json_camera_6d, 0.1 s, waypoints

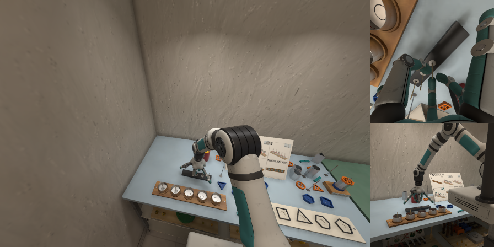R 84 347 894, 0 80 59, 49 -52 70, 16, tips 0 -16 132, 112 -37 129, 10 13 133, -9 13 133, -113 -36 129. Base. Camera 1709, 0 -81 -59
{"arm": {"position": [0.084, 0.347, 0.894], "rotation": [-0.872, -0.292, 0.393, 0.489, -0.517, 0.702], "gripper": 0.016, "thumb": [0.000, -0.016, 0.132], "index": [0.112, -0.037, 0.129], "middle": [0.010, 0.013, 0.133], "ring": [-0.009, 0.013, 0.133], "little": [-0.113, -0.036, 0.129]}, "base": [0.000, 0.000, 0.000]}

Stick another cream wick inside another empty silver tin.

{"arm": {"position": [0.084, 0.346, 0.894], "rotation": [-0.868, -0.294, 0.400, 0.497, -0.515, 0.699], "gripper": 0.008, "thumb": [0.000, -0.012, 0.132], "index": [0.113, -0.037, 0.129], "middle": [0.007, 0.009, 0.133], "ring": [-0.006, 0.009, 0.133], "little": [-0.113, -0.036, 0.129]}, "base": [0.000, 0.000, 0.000]}
